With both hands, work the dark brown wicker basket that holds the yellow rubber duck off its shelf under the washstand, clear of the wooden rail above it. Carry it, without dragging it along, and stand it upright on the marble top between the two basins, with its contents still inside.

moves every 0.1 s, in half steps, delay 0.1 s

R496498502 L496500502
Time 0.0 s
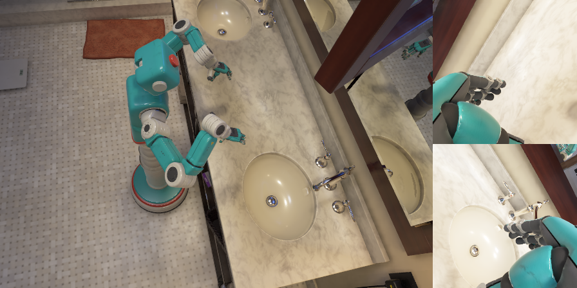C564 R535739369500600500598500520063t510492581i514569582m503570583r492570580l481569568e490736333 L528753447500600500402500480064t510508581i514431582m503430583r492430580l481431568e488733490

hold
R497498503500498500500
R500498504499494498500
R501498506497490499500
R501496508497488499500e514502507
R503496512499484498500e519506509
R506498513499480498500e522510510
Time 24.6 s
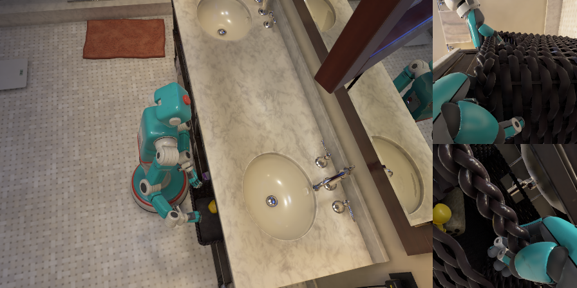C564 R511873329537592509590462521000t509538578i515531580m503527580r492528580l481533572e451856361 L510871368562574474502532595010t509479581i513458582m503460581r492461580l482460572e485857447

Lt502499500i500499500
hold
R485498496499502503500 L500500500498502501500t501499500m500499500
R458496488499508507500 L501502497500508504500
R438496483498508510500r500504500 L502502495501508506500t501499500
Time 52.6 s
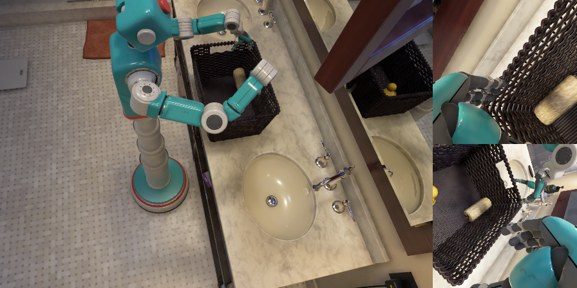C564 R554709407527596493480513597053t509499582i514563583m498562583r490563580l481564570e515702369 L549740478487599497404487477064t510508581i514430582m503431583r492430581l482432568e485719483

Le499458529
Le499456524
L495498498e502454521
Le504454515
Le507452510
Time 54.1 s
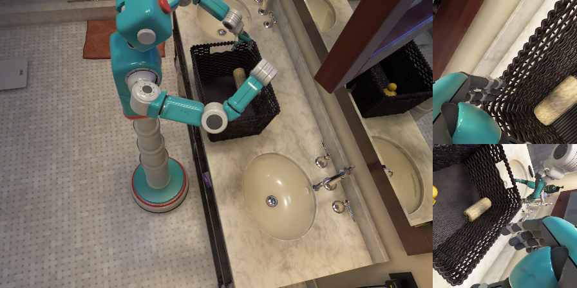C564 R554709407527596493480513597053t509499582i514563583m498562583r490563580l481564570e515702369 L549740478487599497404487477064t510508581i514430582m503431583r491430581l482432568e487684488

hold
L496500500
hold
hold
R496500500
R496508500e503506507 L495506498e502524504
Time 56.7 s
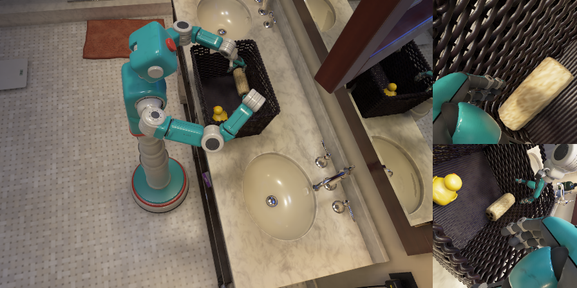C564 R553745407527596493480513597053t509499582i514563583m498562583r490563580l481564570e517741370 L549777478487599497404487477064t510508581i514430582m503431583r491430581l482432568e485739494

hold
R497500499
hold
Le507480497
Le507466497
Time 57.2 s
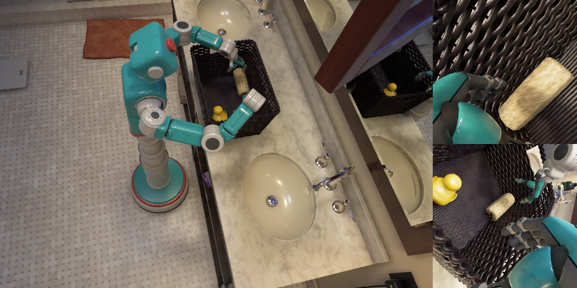C564 R554745407527596493480513597053t509499582i514563583m498562583r490563580l481564570e517741370 L549777478487599497404486477064t510508581i514430582m503431583r492430581l482432568e485738494

Le507462495
Le508462492
Le511462491
Re502504506 Le511464489
Le511464485
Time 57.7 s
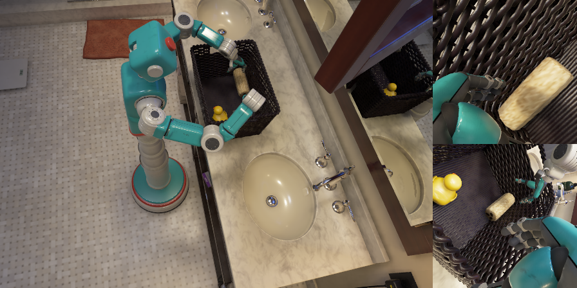C564 R554745407527596493480513597053t509499582i514563583m498562583r490563580l481564570e517741370 L549777478487599497404487477064t510508581i514430582m503431583r491430581l482432568e486727493

Le510464483
L495498498e513466479
Le512478482
hold
hold
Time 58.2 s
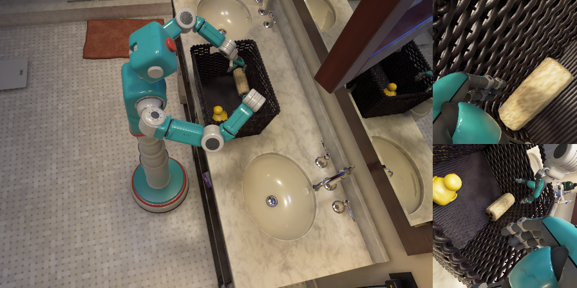C564 R554745407527596493480513597053t509499582i514563583m498562583r490563580l481564570e517741370 L549776478487599497404487477064t510508581i514430582m503431583r491430581l482432568e487719490

hold
L503516503500504500500
L514532507500506500500e516538491
L519544509499508498500e518550490
L517548510501508497500
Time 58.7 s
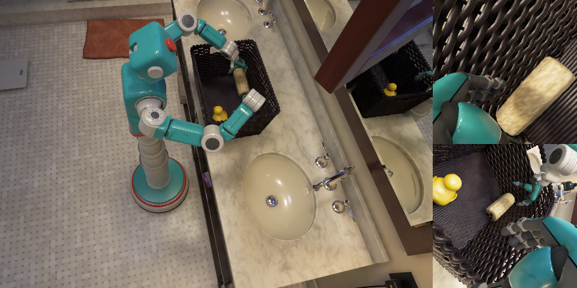C564 R554745407527596493480513597053t509499582i514563583m498562583r490563580l481564570e517741370 L552782479487599497403487480064t510508581i514430582m503431583r492430581l482432568e489725489

L509544507
L504538500500502500500
L502530499
L497522499
L496512500
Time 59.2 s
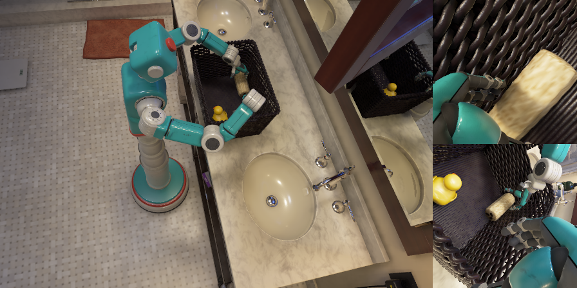C564 R554745407527596493480513597053t509499582i514563583m498562583r490563580l481564570e517741370 L555792481487599497402487483064t510508581i514430582m503431583r491430581l482432568e492733487

hold
hold
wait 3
L494496496
hold
hold
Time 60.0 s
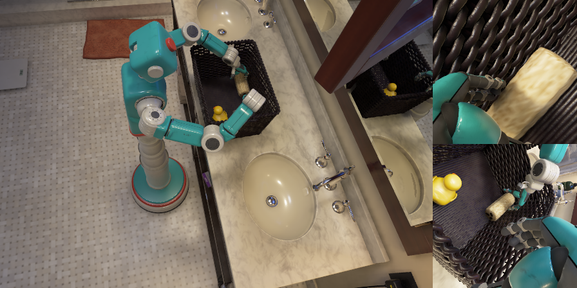C564 R554745407527596493480513597053t509499582i514563583m498562583r490563580l481564570e517741370 L555792480487599498402487483064t510508581i514430582m503431583r491430581l482432568e492733486

hold
L497502497
L497510499501500502500
L497512499
L496508500499500503500
L495502498
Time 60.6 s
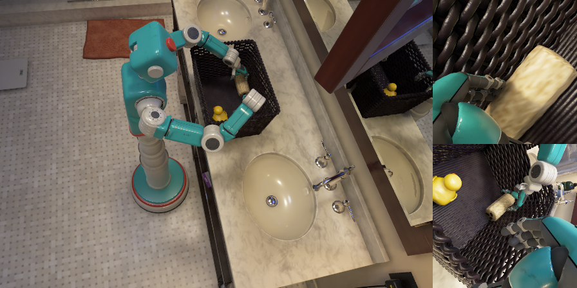C564 R554745407527596493480513597053t509499582i514563583m498562583r490563580l481564570e517741370 L555795481486599497403486483064t510508581i514430582m503431583r492430581l482432568e493735485

L495500498
L488500497
L476498495500500504500
L466496493499500507500
L464498492499500509500
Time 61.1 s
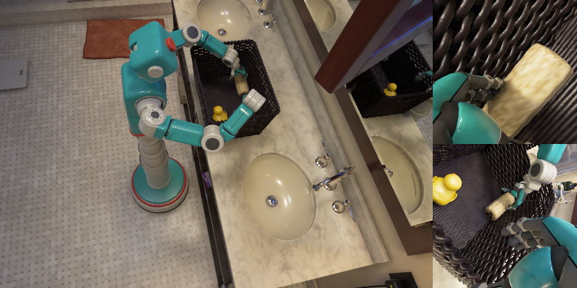C564 R554745407527596493480513597053t509499582i514563583m498562583r490563580l481564570e517741370 L552794480484599497403483483064t510508581i514430582m502429582r491430581l482432568e492733487

L463500494499498509500
L463502494499498509500
L463502494498500510500m501503502
L463502494498500510500
L465504495498500510500
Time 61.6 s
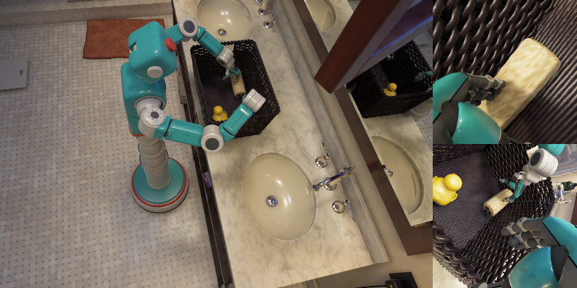C564 R554745407527596493480513597053t509499582i514563583m498562583r490563580l481564570e517741370 L544794478477597496404477483064t510508581i514430582m503433583r491430581l482432568e488730491

L467502494499500509500
L472502495499500507500m500498500
Lm500498500
hold
Lm499499499
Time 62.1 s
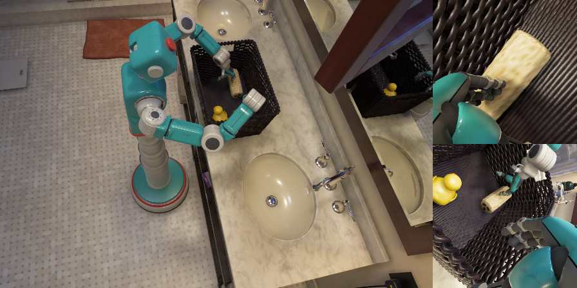C564 R554745407527596493480513597053t509499582i514563583m498562583r490563580l481564570e517741370 L539794478473596495405472483064t510508581i514430582m503431583r492430581l482432568e486730493

hold
L501490497
L511476500501502497500e505504496
L524480501502504495500e511510489
L537500506502504495500e521526478
L535512505500504496500e525524472
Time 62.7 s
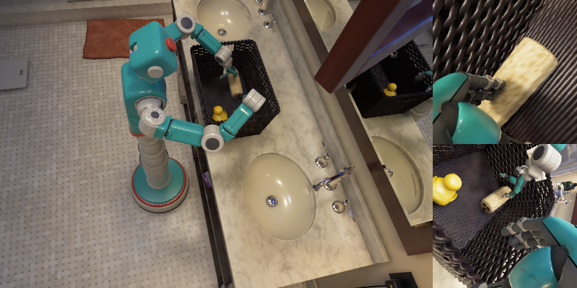C564 R553745407527596493480513597053t509499582i514563583m498562583r490563580l481564570e517741370 L543791478475597496405474484064t510508581i514430582m502430582r492430581l482432568e488731491

L516508502e516516482
hold
hold
L496498500
hold
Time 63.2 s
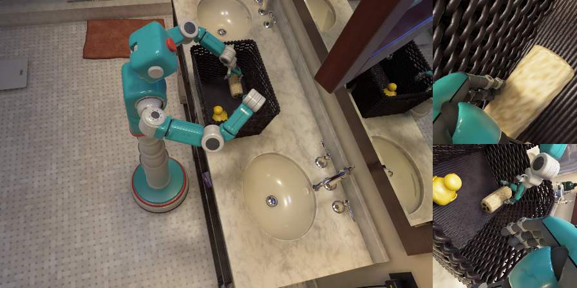C564 R553745407527596493480513597053t509499582i514563583m498562583r490563580l481564570e517741370 L547793479476597496404476486064t510508581i514430582m502430582r492430581l482432568e490733490

hold
hold
L495500498
L495502498
L495504498
L490500498499500503500
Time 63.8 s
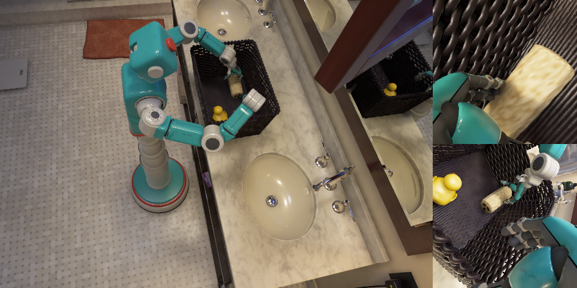C564 R554745407527596493480513597053t509499582i514563583m498562583r490563580l481564570e517741370 L547794479476597496404476486064t510508581i514430582m502430582r492430581l482432568e490733490

L479496496499500507500
L470494496499500509500
L465496495500500511500
L465498495498500512500
L465498493498500512500m500501501
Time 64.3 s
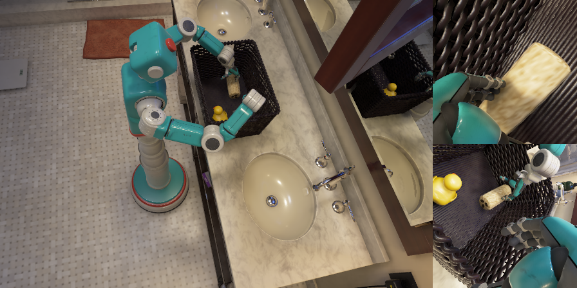C564 R553745407527596493480513597053t509499582i514563583m498562583r490563580l481564570e517741370 L542793478470595496406469486064t510508581i514430582m502429582r492430581l482432568e487731492

L464500496498500512500
L465502495498500512500
L465502495498500512500
L467500494498500512500
L474500496498500510500m501497500
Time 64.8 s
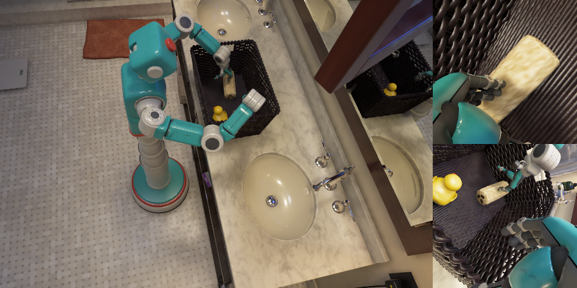C564 R554745407527596493480513597053t509499582i514563583m498562583r490563580l481564570e517741370 L533792477461592494409461486064t510508581i514430582m502432583r492430581l482432568e484730495

hold
Lm500499500
hold
hold
hold
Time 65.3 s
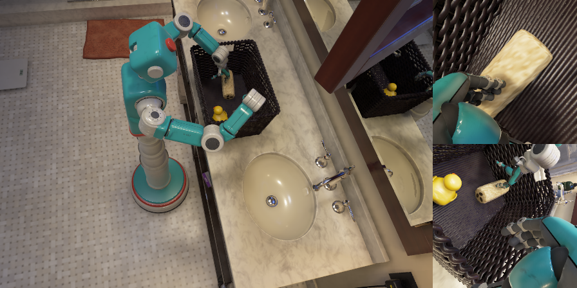C564 R554745407527596493480513597053t509499582i514563583m498562583r490563580l481564570e517741370 L531793476458591494410458487064t510508581i514431582m503430583r492430581l482432568e484730495

L508484499507504495500m500499499
L522474501511508489500
L541496500510510487500
L555524501507510486500
L554536499505508487500m500501500
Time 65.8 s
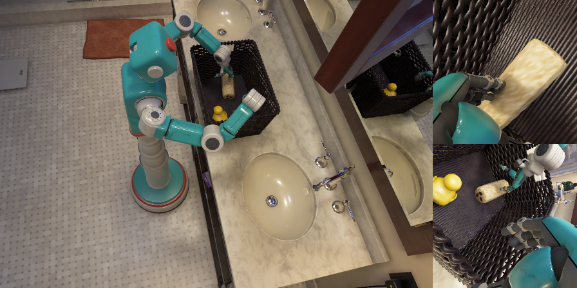C564 R553745407527596493480513597053t509499582i514563583m498562583r490563580l481564570e517741370 L538791477464593501407465490064t510508581i514431582m503430582r492430581l482432568e488731491

L541530500504508490500
L522516499504504494500
hold
hold
hold
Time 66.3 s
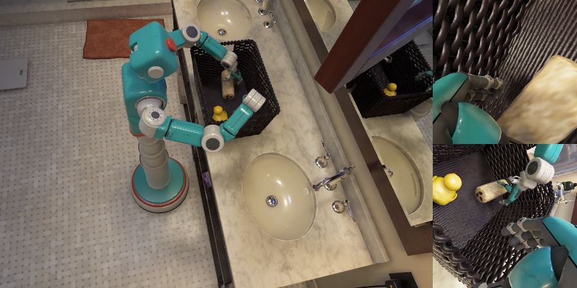C564 R554745407527596493480513597053t509499582i514563583m498562583r490563580l481564570e517741370 L546797477470595505405470492064t510508581i514431582m503430582r492430581l482432568e492736487

hold
L497500499e506492489
Le513486484
Le512480482
hold
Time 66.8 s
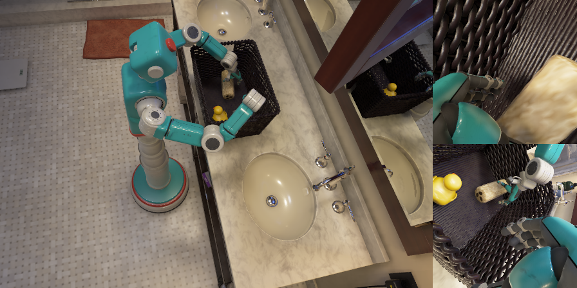C564 R554745407527596493480513597053t509499582i514563583m498562583r490563580l481564570e517741370 L547797477470595505405470492064t510508581i514431582m503430582r492430581l482432568e493732485

Le508494488
hold
hold
hold
L487514499499504498500
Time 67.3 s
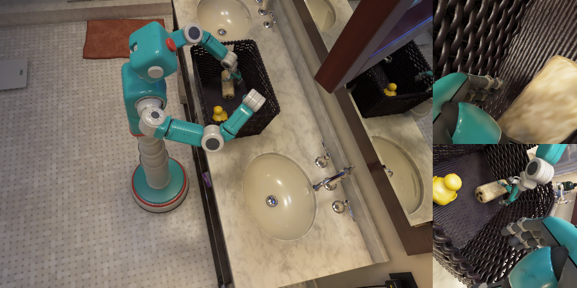C564 R554745407527596493480513597053t509499582i514563583m498562583r490563580l481564570e517741370 L547797477470595505405471492064t510508581i514431582m503430582r492430581l482432568e494731484

L480530498e494524507
L480530500e494530507
L485522500e497528503
L491512499500502500500e499516498
L493504499
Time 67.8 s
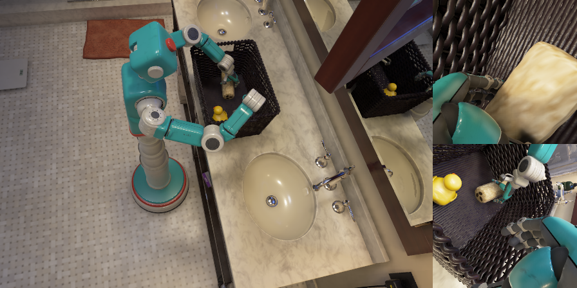C564 R554745407527596493480513597053t509499582i514563583m498562583r490563580l481564570e517741370 L544803478471595506404471495064t510508581i514431582m503430582r492430581l482432568e492735486

L495498498500500500500
Lt500493501i500504500m500506500r500505500l500504502
Lt500491501i500505501
Li500506500m500506500
Lt500498500i500503500m500501500r500506500l500503502
Lt500493501i500503501m500503501r500506500l500504502
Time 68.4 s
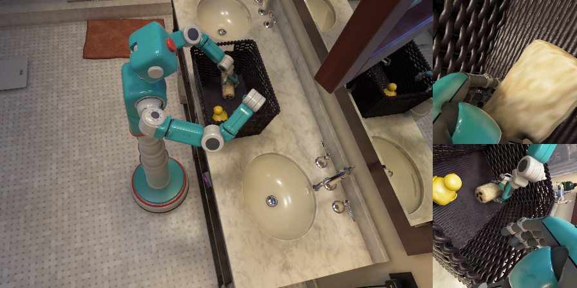C564 R554745407527596493480513597053t509499582i514563583m498562583r490563580l481564570e517741370 L544803478471595506404471495058t510502582i514435582m503435582r492435581l482435570e492735486

Lt500489501i500505501m500504500r500501500
Lm500504500
Lt499488501i500505501m500504500l500502501
hold
hold
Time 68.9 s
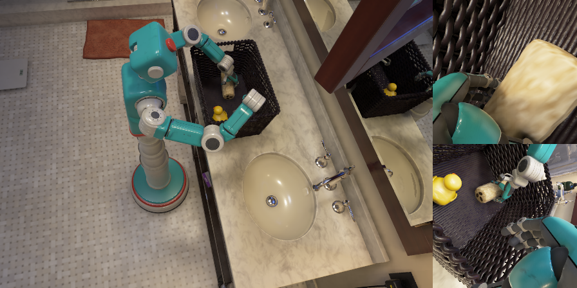C564 R554745407527596493480513597053t509499582i514563583m498562583r490563580l481564570e517741370 L544803478471595506404471495057t510502582i514436583m503435582r491435580l482440572e492735486

L497490497500498500500
L498484494500496500500
L503484488500490500500e502508495
L507488480500484500500e509508485
L511492474500478500500
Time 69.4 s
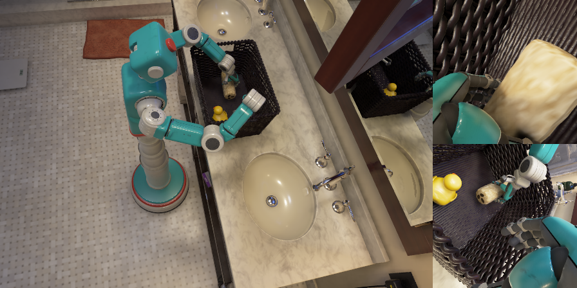C564 R554745407527596493480513597053t509499582i514563583m498562583r490563580l481564570e517741370 L545801475470595503405471488057t510502582i514436583m503435582r491435580l482440572e493735486

L514494468500474500500
L516498465500470500500
L516500465500470500500
L512502471501476497500
L508504477501480497500
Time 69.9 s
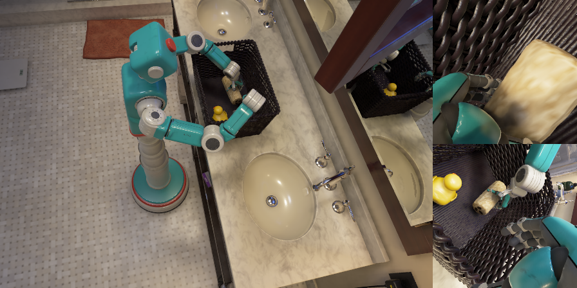C564 R554745407527596493480513597053t509499582i514563583m498562583r490563580l481564570e517741370 L550801467470595496411471465057t510502582i514436583m503435582r491435580l482440572e498737477

L503508488500488500500
L498512494
L495510498
hold
hold
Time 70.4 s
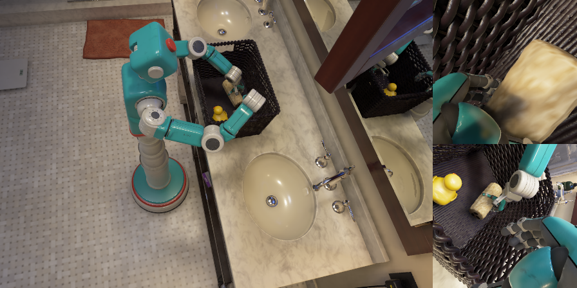C564 R554745407527596493480513597053t509499582i514563583m498562583r490563580l481564570e517741370 L551803465470595494413471461057t510502582i514436583m503435582r491435580l482440572e499739474

Lt498489501r501501500
hold
hold
L494498502
hold
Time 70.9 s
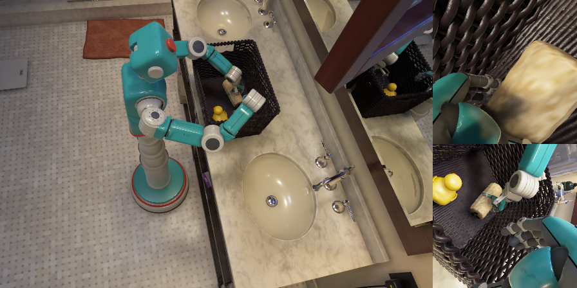C564 R554745407527596493480513597053t509499582i514563583m498562583r490563580l481564570e517741370 L551803465470595495413471461057t509502582i514436583m503435582r492436580l482440572e499739474

hold
L494498501t500488500r499501500
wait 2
Lt500494501i500502500m500502500r500501500l501500500
Lt499500500i500501500m500501500r501500500l500501500
Lt499503500i500498500m500498500r501498500l500498499
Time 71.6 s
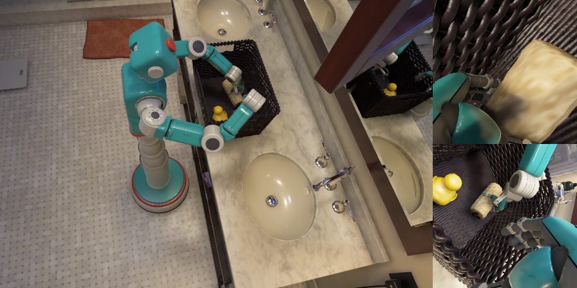C564 R554745407527596493480513597053t509499582i514563583m498562583r490563580l481564570e517741370 L551803466470595494413471461058t510503582i514435583m503435582r491436580l482440572e499739474

Lt500504500i500496500m500496500r500495500l499496498
Lt500504500m500495500r500495500l500496499
Ll500494498
Li500499500
Ll500496498
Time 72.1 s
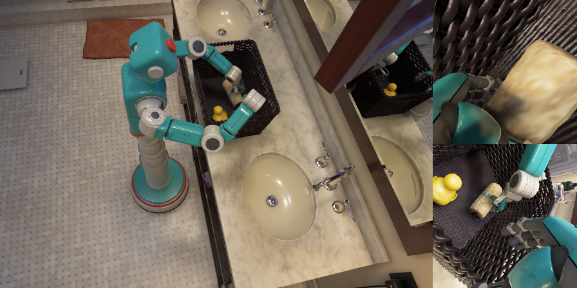C564 R554745407527596493480513597053t509499582i514563583m498562583r490563580l481564570e517741370 L551803466470595494413471461064t509508581i514432583m503430582r492430580l482434569e499739474

R496498500 L496492500
R495498498 L500480500
R497496497e499490492 L503466501t501500500
R496494495e501486491 L503458501
R497494493e501486493 L500454500501500497500
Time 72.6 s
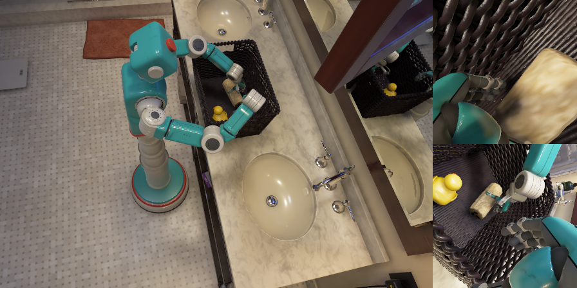C564 R554745406527596493480513597053t509499582i514563583m498562583r490563580l481564570e517740368 L553798466471595494413471461064t510508581i514431582m503430582r492430580l482431567e499736474

R496492491e499488494 L496446502502500495500
R496490486e502486495 L494436501501502493500
R495488483e501486493 L491428499501504493500
R495488478e499484487 L487418499502504490500
R495486474500502500500e496480480 L480406500502504488500
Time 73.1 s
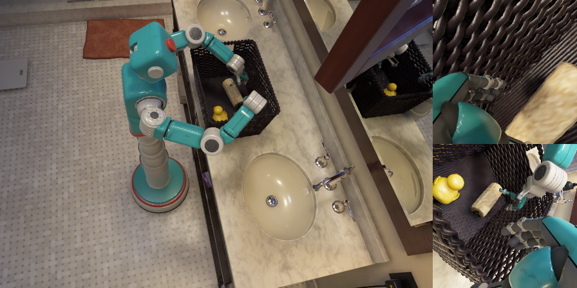C564 R554742402526596493480513597053t509499582i514563583m498562583r490563580l481564570e516737365 L552781466476597497410477462064t510508581i514431582m503430582r492430580l482431567e496724480

R496486469500504500500e495480478 L476398499503504488500
R496486465500506500500e494478476 L470394502503504488500
R497488462500508500500e492484477 L467392503503506488500
R498490460500512500500 L463390505503506488500
R496492460500512500500 L461396506502504488500e457454516
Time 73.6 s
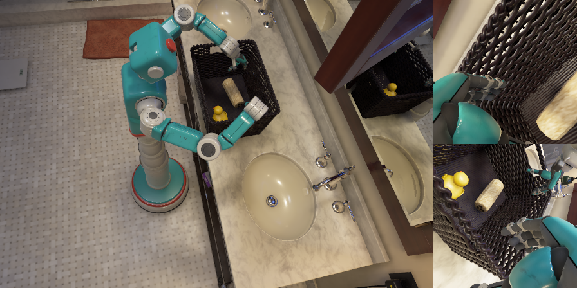C564 R554739392526596491486513598053t509499582i514563583m498562583r490563580l481564570e514733357 L545753466488599501407489466064t510508581i514431582m503430582r492430580l482431567e485709487

R497492462500510500500e489490479 L461402506502504488500
R497494468499508498500e490488481 L467420503502504490500
R497494477499508498500 L475440502501502493500
R496496486 L486464502500502496500
L493484503
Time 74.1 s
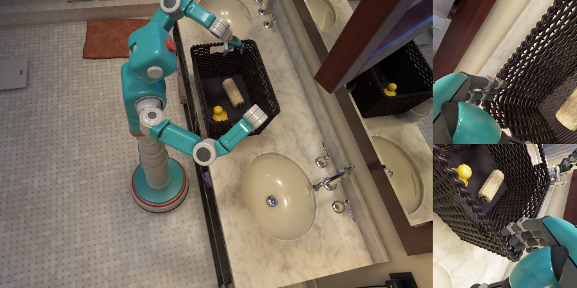C564 R554738385526596489493513599053t509499582i514563583m498562583r490563580l481564570e511731352 L539734467496600502405497468064t510508581i514431582m503430582r492430580l482431567e477702490

hold
hold
hold
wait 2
L500500500
hold
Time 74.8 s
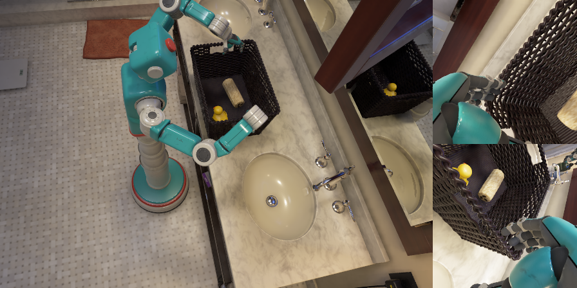C564 R554738385526596489493513599053t509499582i514563583m498562583r490563580l481564570e511731352 L539734467496600502405497469064t510508581i514431582m503430582r492430580l482431567e477702490

hold
hold
hold
hold
hold
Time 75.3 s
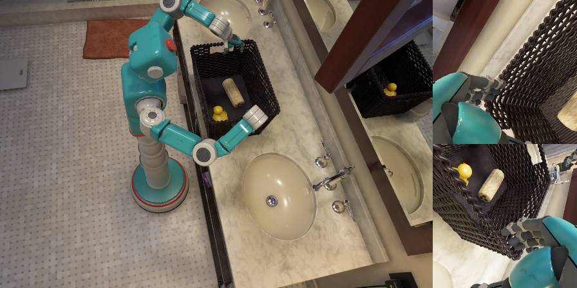C564 R554738385526596489493513599053t509499582i514563583m498562583r490563580l481564570e511731352 L539734467496600502405497469064t510508581i514431582m503430582r492430580l482431567e477702490

hold
hold
hold
hold
hold
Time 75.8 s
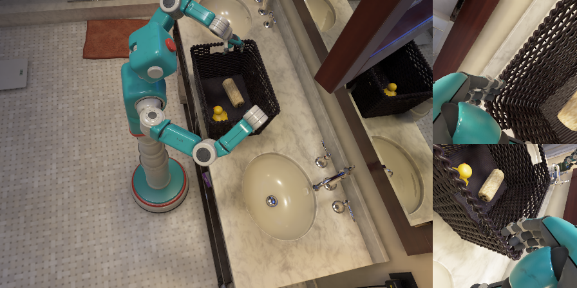C564 R554738385526596489493513599053t509499582i514563583m498562583r490563580l481564570e511731352 L539734467496600502405497469064t510508581i514431582m503430582r492430580l482431567e477702490

done
